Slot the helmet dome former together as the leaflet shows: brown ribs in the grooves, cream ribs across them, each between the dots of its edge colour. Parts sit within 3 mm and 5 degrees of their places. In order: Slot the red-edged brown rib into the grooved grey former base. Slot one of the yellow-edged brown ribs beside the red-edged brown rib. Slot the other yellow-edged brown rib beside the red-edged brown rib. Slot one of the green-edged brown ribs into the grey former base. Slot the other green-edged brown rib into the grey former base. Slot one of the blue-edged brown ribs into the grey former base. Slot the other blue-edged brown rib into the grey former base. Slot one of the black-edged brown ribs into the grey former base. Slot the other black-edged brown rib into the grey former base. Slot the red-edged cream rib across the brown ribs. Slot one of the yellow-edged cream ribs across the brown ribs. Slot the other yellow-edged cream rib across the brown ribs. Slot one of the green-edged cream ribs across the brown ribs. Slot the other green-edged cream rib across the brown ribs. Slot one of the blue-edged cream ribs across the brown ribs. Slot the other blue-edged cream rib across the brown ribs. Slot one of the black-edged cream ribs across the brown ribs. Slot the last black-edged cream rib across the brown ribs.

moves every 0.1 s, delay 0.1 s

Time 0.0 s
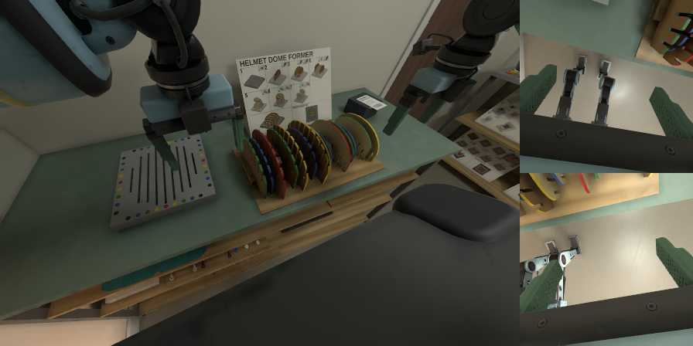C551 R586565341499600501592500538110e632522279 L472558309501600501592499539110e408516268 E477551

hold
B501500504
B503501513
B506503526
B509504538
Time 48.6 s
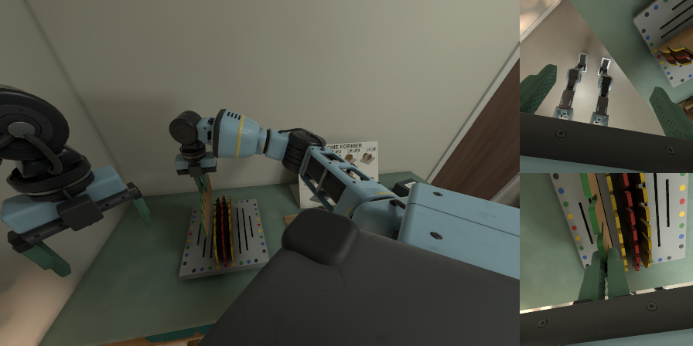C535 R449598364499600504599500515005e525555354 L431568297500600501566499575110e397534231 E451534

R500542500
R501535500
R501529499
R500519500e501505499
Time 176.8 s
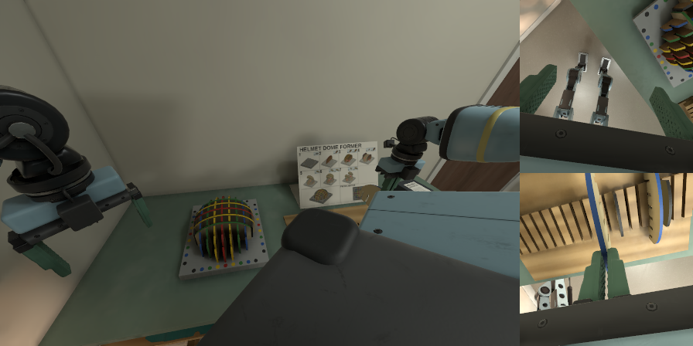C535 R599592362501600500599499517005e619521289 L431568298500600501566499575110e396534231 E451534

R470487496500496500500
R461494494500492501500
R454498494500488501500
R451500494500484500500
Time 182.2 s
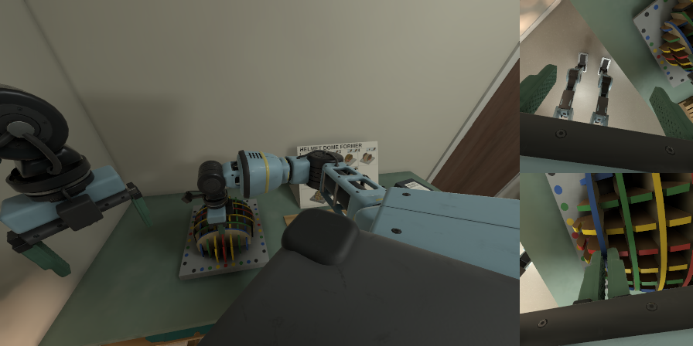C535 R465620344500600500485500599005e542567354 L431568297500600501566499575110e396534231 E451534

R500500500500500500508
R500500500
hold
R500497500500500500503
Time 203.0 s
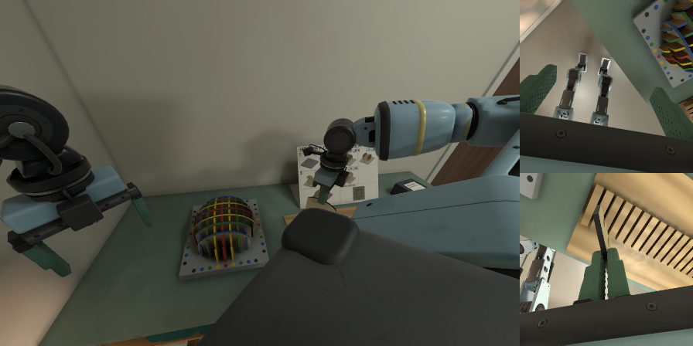C535 R540595351500600501558500581005e606524320 L431568298500600501566499575110e396534231 E451534

R451501491500481500500
R452501491500482500500
R453500491500482500500
R454500491500482500500e451570538
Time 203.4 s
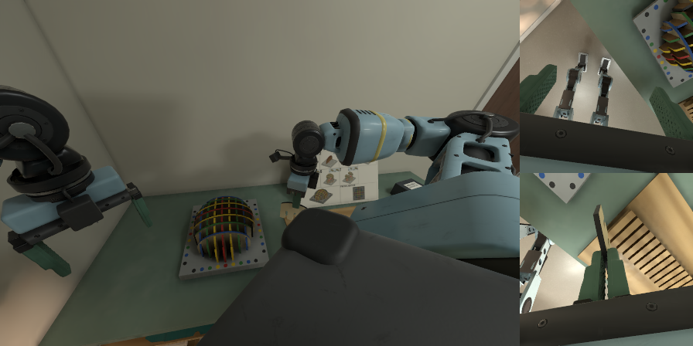C535 R517595346500600500530500595005e593546339 L431568298500600501566499575110e396534231 E451534

R452501491500481500500e442561532
R449500491500480500500e439541526
R449500490500480500500e441521520
R449500489500482500500e444506517
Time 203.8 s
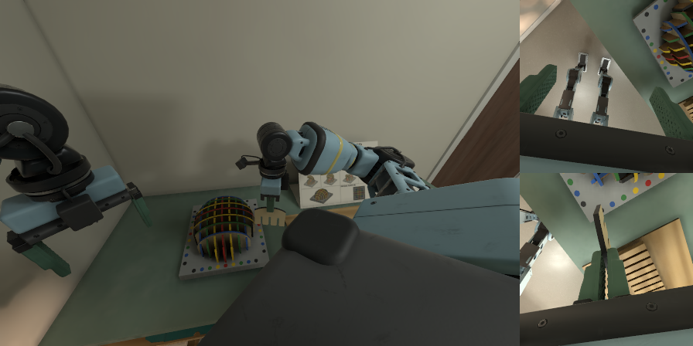C535 R495595342500600500501500600005e568565350 L431568298500600501566499575110e396534231 E451534

R448501489500485500500e446498514
R450501490500490501500e451492510
R455502492500495501500e458488506
R464509493500498501500e468491503
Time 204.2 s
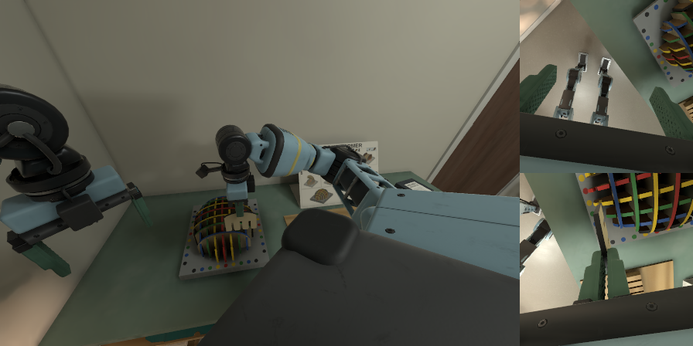C535 R477595338500600500486500599005e547562355 L431568297500600501566499575110e397534231 E451534

R473515495e477499500
R483520497
R492524498
R497520499
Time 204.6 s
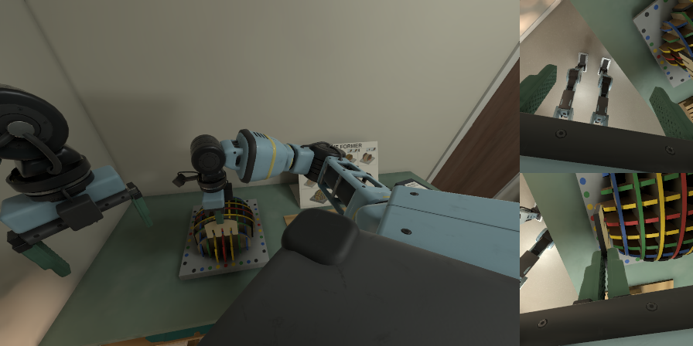C535 R466602337500600500485500599005e540564355 L431568297500600501566499575110e396534231 E451534

R499513500
R500506500
hold
hold
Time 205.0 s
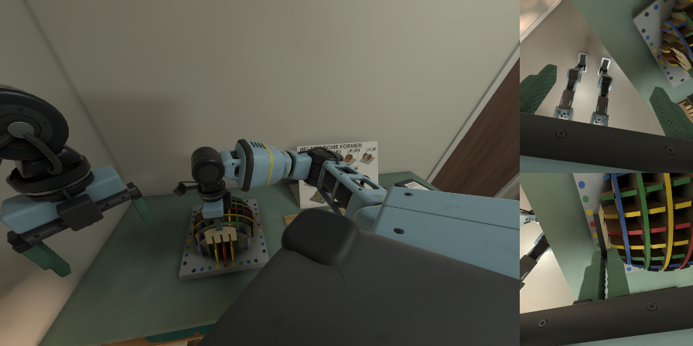C535 R466607336499600500485500599005e540566354 L431568297500600501566499575110e396534231 E451534

R500504500
R500507500
R500508500
R500508500
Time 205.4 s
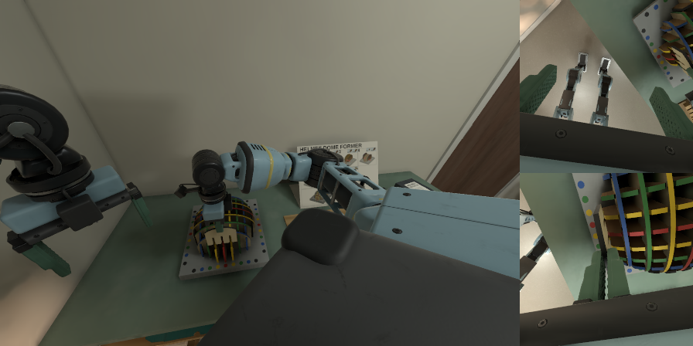C535 R466609336499600500485500599005e541567354 L431568297500600501566499575110e396534231 E451534

R500513500
R500519500
R500523500
R500524500
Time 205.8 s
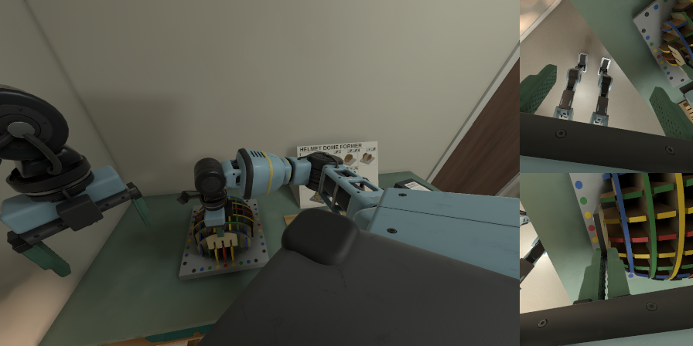C535 R466617337499600500485500599005e541570354 L431568297500600501566499575110e396534231 E451534

R500520499
R500513500
R500508500
R500505500
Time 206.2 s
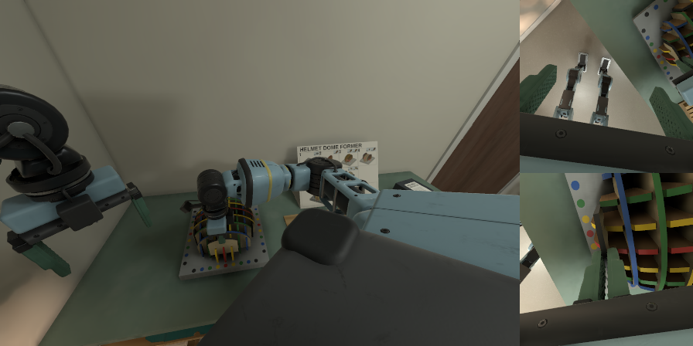C535 R466623336499600500485500599005e542573353 L431568297500600501566499575110e396534231 E451534

R500503500
R500503500
hold
hold
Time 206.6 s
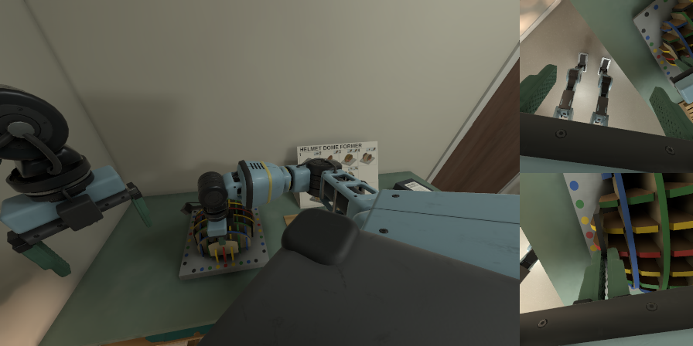C535 R466624336499600500485500599005e542573353 L431568297500600501566499575110e396534231 E451534

hold
R500500500500500500510
R500500500500500499508
hold
R500500501500500500500
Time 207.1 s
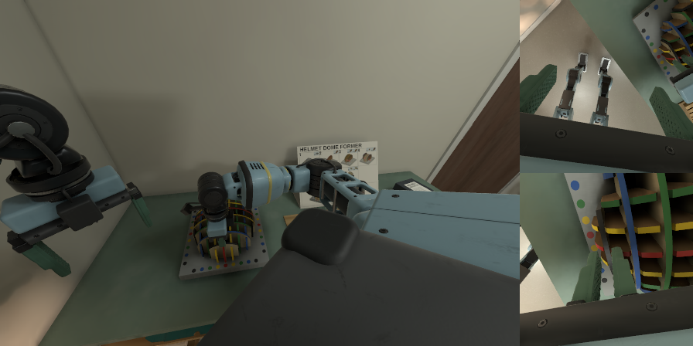C535 R466624336500600500485500599013e541573353 L431568297500600501566499575110e396534231 E451534

R500497500500500500503
R500493500
R502486500
R505479501
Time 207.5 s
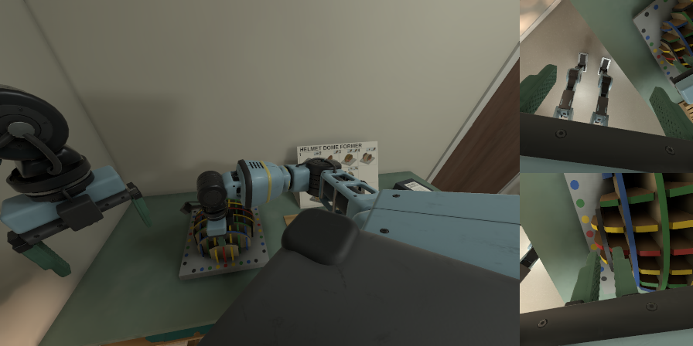C535 R466622336500600500485500599016e542572353 L431568297500600501566499575110e396534231 E451534

R511478503
R520483504e520486503
R530490506500501500500
R539497508500503500500
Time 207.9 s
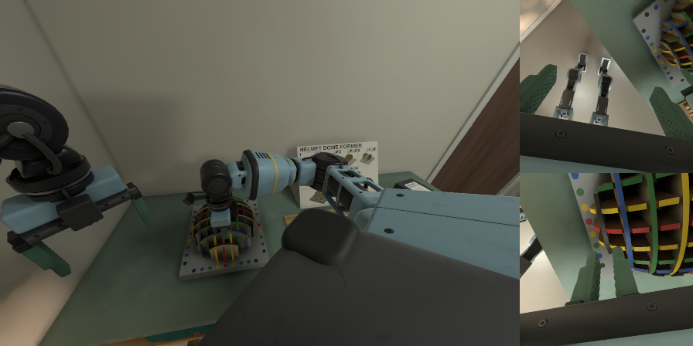C535 R472614338500600500485499599016e550567354 L431568297500600501566499575110e397534231 E451534

R547503508499507500500
R551504509499511500500
R553504510500514500500
R553504510500516500500
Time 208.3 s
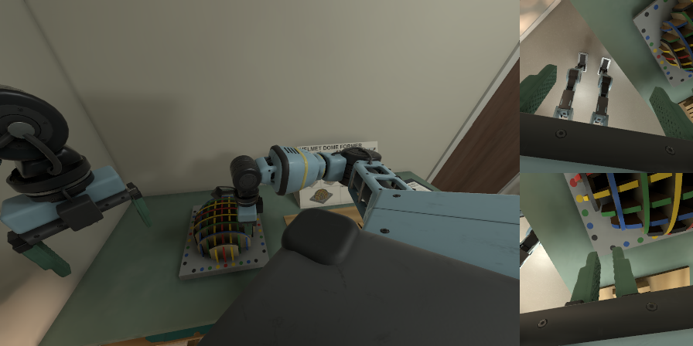C535 R492615341499600500497500600016e573561350 L431568297500600501566499575110e396534231 E451534

R553504510500517500500
R553504510500517499500
R553505510500517499500
R554505510499517500500
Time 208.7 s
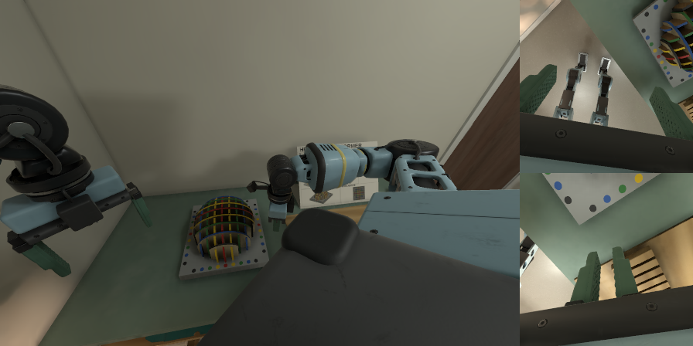C535 R515617346500600500522500598016e594549338 L431568297500600501566499575110e396534231 E451534

R553504510499517500500
R553504511500517500500e532472464
R553505510500517500500e527476464
R554504510500517500500e522477465
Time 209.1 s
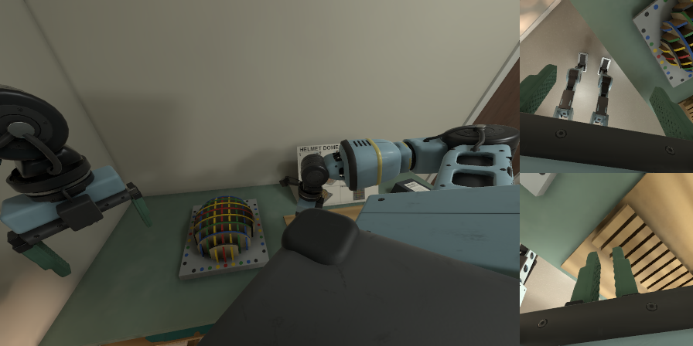C535 R538619350499600500546500589016e608537323 L431568298500600501566499575110e396534231 E451534

R554504510500517499500e518479467
R553504511500517500500
R553505510500517500500
R553504510501517499500
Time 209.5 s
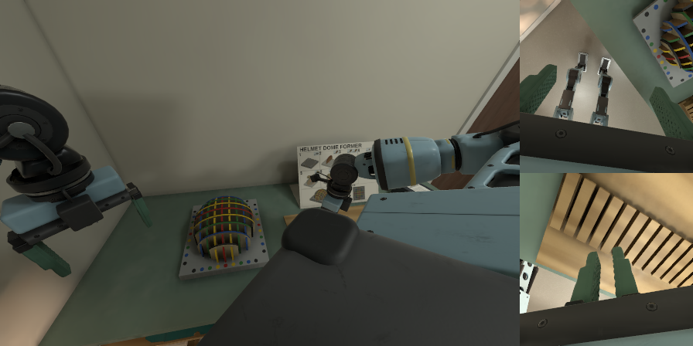C535 R561621355499600500567501574016e615529309 L431568297500600501566499575110e396534231 E451534

R553504510500517499500
R553504510500517500500e507497482
R554505511500517500500e507500484
R553505510500517500500e505501488
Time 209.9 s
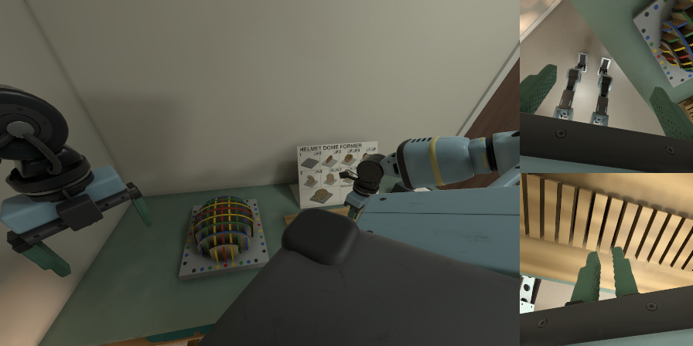C535 R584623359499600500583501555016e618526302 L431568297500600501566499575110e396534231 E451534

R553505510500517499500e504503492
R553504510500517499500
R554504510500516499500
R553505510501514500500
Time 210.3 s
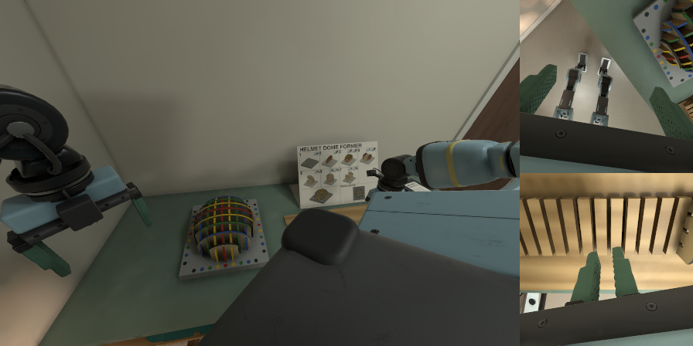C535 R610625364500600500596500530016e619529299 L431568297500600501566499575110e396534231 E451534

R550505510501511500500
R545504509500507499500
R537505507500504499500
R528507506
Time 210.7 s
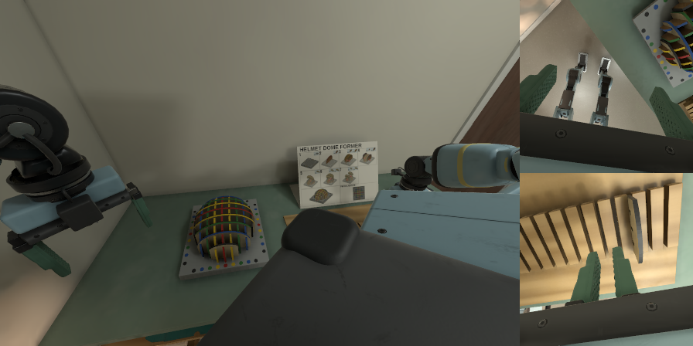C535 R629628367499600500598501518016e619534301 L431568297500600501566499575110e396534231 E451534

R519509504
R509509502
R503506500
hold
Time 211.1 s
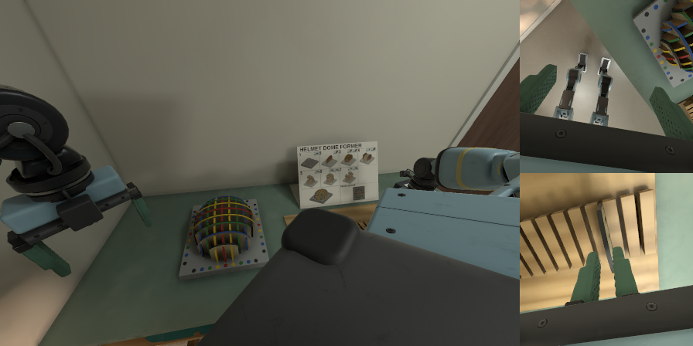C535 R635631368500600500598500518016e619537303 L431568297500600501566499575110e396534231 E451534

hold
R500500500
hold
R500502500500501500500
R500504500
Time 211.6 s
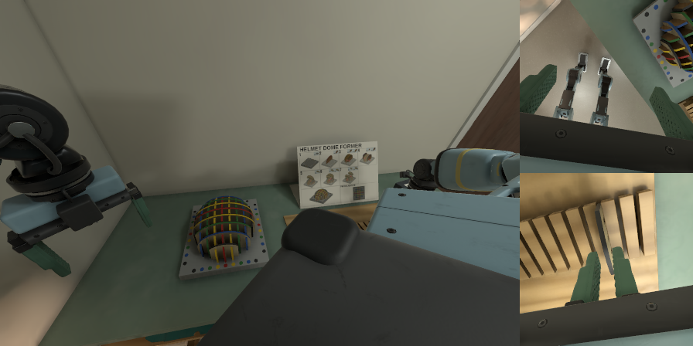C535 R635631368500600500599500517016e619537303 L431568297500600501566499575110e396534231 E451534

R500506500
R499510500
R499510500
R500508500
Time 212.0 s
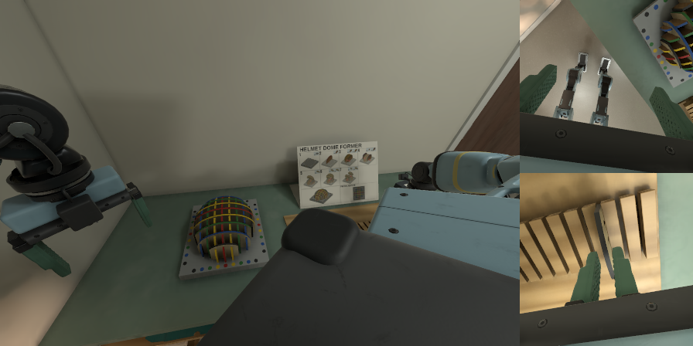C535 R634635368500600500599500517016e619539304 L431568297500600501566499575110e396534231 E451534

R501504500
hold
hold
R500500500500500500484
hold
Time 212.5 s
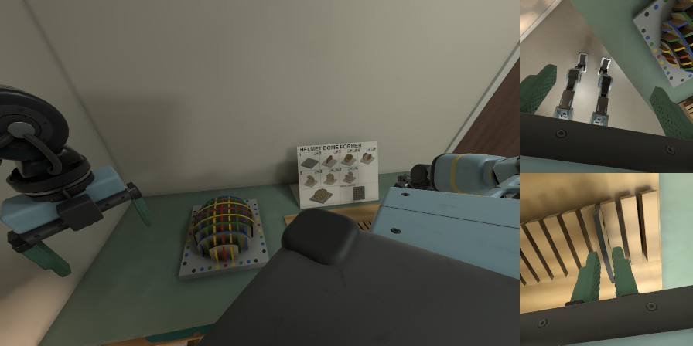C535 R635636368500600500599500517012e619540305 L431568297500600501566499575110e396534231 E451534

hold
hold
hold
R500496500
R500489500
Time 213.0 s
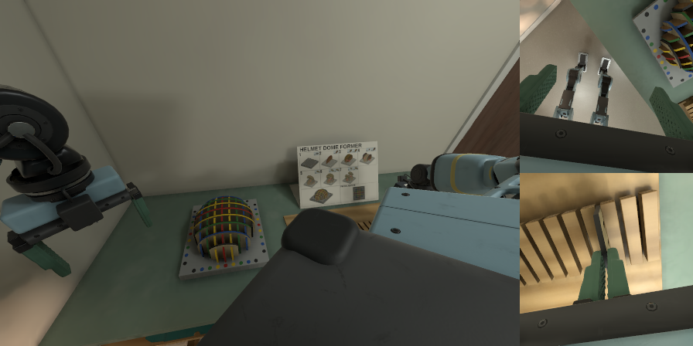C535 R635636368500600500599500517005e619539304 L431568297500600501566499575110e396534231 E451534

R500479499
R500470500
R499459500
R500452500
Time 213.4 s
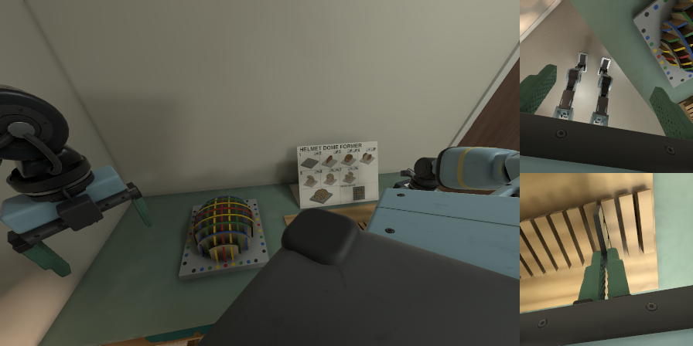C535 R635625368500600500599500517005e620533300 L431568297500600501566499575110e396534231 E451534

R500450500
R499453500
R496460500
R491467499
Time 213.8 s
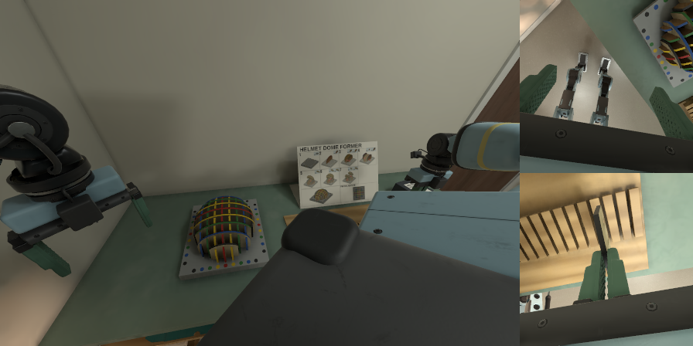C535 R634605368500600500599500517005e619525296 L431568297500600501566499575110e396534231 E451534

R483476498
R474484497499499500500
R463491495500496500500
R454497493500494501500
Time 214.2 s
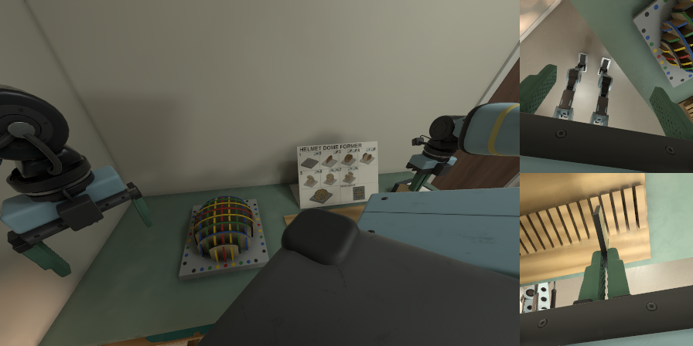C535 R626595367500600500598500518005e618519292 L431568297500600501566499575110e396534231 E451534

R449500492500491501500
R447500492500488501500
R446500493500486500500
R446500492499485500500e498499506
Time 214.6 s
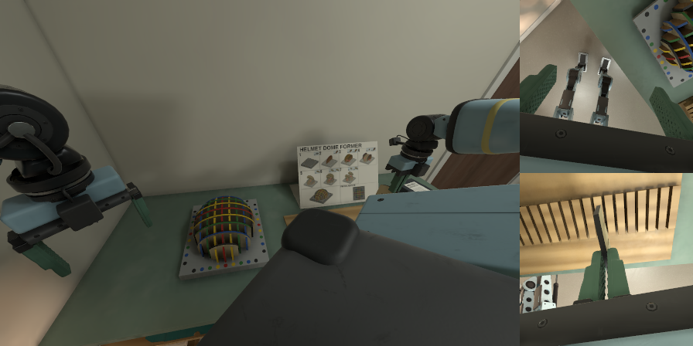C535 R604595364500600501594500533005e616515291 L431568297500600501566499575110e396534231 E451534

R446500492499485501500
R446500492500484501500
R446501492500484501500
R446500493500485501500
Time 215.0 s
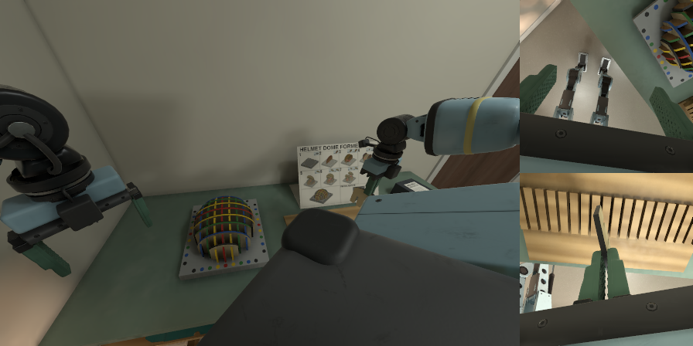C535 R580595360500600500584500554005e615516297 L431568297500600501566499575110e396534231 E451534

R446500492500485500500
R446500492500484500500
R446501492499484501500
R446501492499484501500e489519536
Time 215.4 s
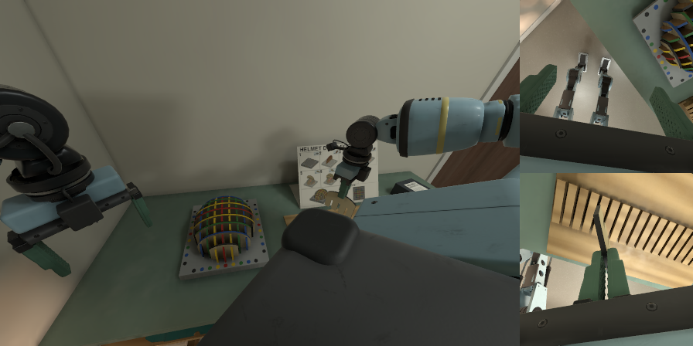C535 R557595357500600500570500572005e611519309 L431568297500600501566499575110e396534231 E451534

R447501493500485500500e486525539
R447500493500485500500
R447500492500485500500
R448500494500485501500
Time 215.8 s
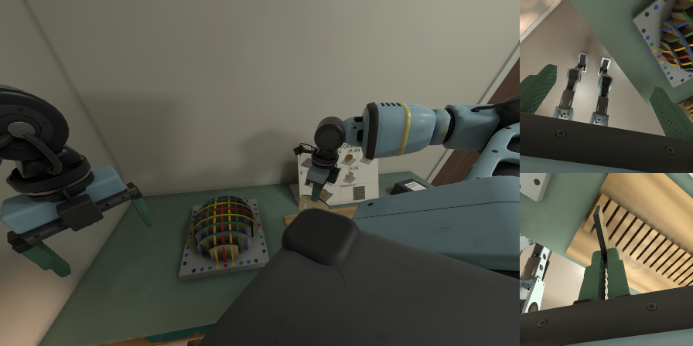C535 R534595354500600500552500586005e604531327 L431568297500600501566499575110e396534231 E451534

R451501499500485500500
R453501507500486500500
R454500516500486500500
R456500524500486500500e447548527
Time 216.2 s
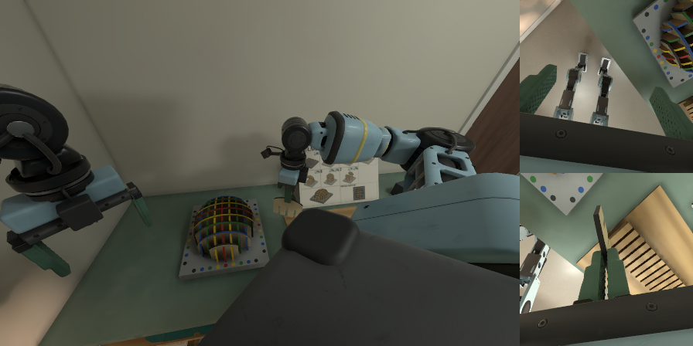C535 R511595356500600500530500595005e586556344 L431568297500600501566499575110e396534231 E451534

R456501529500485500500e449529521
R456501531501484500500e451510518
R455501532501484500500e455499515
R456501533501485501500e455492513
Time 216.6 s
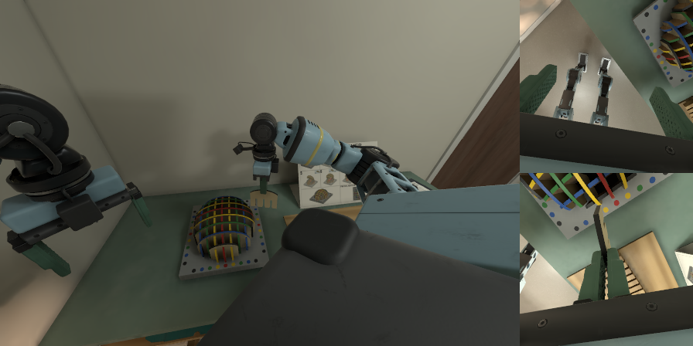C535 R495595367500600499510501599005e564564352 L431568297500600501566499575110e396534231 E451534

R456500533501486501500e454493510
R457501533501487501500
R457500533501489501500
R458500533501492500500
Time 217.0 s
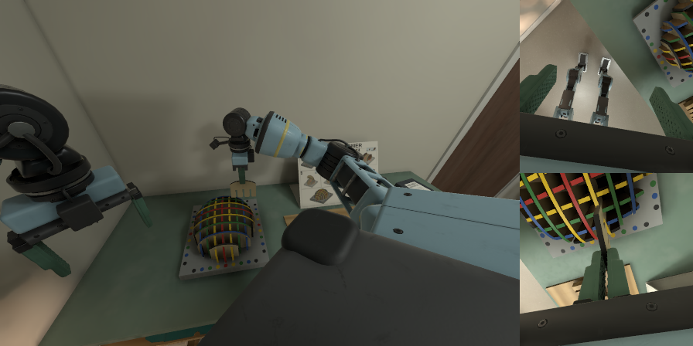C535 R476595380500600499490501600005e543561355 L431568297500600501566499575110e396534231 E451534

R462502529
R467505525502499501500
R475511521502499501500
R483517516
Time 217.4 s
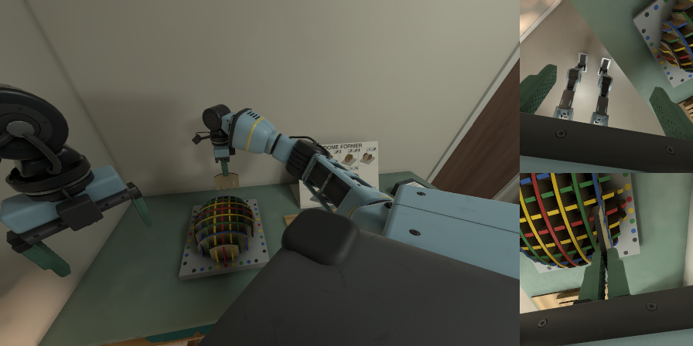C535 R460596391500600499485501599005e524559353 L431568297500600501566499575110e397534231 E451534

R490522511
R496523506
R500518503
R500511501
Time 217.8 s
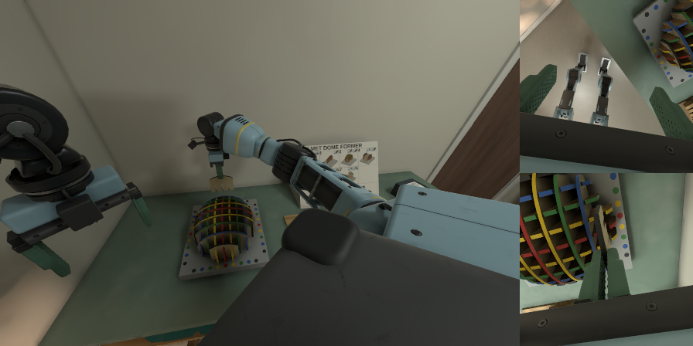C535 R456605395500600500484500599005e520562352 L431568297500600501566499575110e397534231 E451534

R500505501
hold
hold
hold
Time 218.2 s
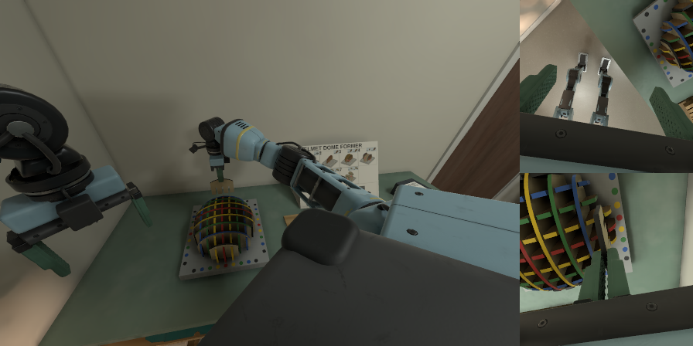C535 R456607395500600500484500599005e519562352 L431568297500600501566499575110e396534231 E451534

R500503500
R500506500
R500508500
R500509500
R500513500
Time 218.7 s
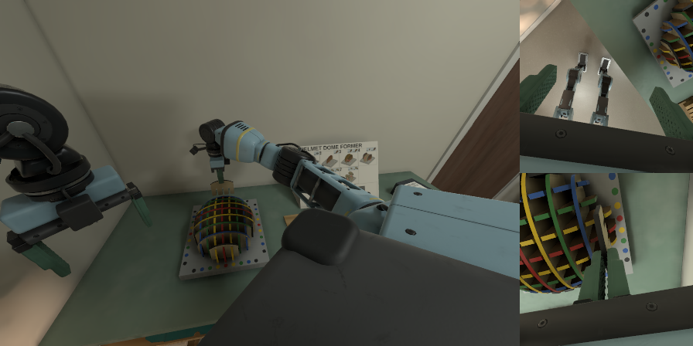C535 R456609395500600500484500599005e520564351 L431568297500600501566499575110e396534231 E451534

R500518500
R500523500
R500525500e501508498
R500520500e501505499
